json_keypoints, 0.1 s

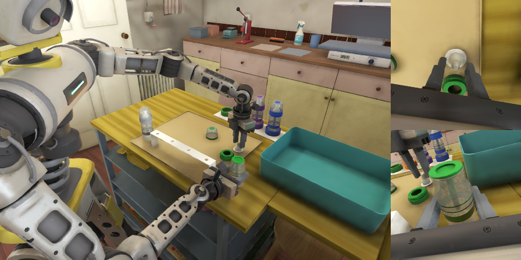R 508 103 54, 72 67 -19, 68 -73 0, 51. L 553 286 45, -1 0 -100, 41 -91 0, 33. Base. Camera 337 -503 603, 4 85 -53, 100 -6 -2
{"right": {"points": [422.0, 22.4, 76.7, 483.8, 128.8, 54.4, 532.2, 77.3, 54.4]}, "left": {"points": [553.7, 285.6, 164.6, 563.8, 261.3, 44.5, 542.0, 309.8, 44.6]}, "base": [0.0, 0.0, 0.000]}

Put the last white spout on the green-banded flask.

{"right": {"points": [422.0, 22.6, 76.2, 487.7, 124.8, 53.5, 528.4, 81.3, 53.5]}, "left": {"points": [553.5, 285.5, 162.2, 563.8, 261.2, 42.1, 542.0, 309.7, 42.2]}, "base": [0.0, -0.1, 0.000]}
